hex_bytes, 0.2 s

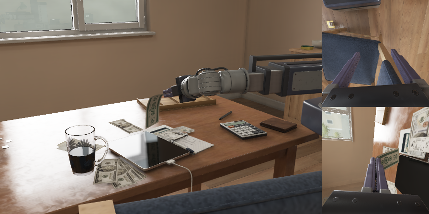R 20 300 1109, -48 34 81, 18 94 -29, 1. L 362 457 503, 0 100 0, 50 0 -86, 80. Camera 1233, 0 30 95, 100 1 0

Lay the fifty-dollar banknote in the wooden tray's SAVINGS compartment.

90B742A09802822807FFA800800800800800800000
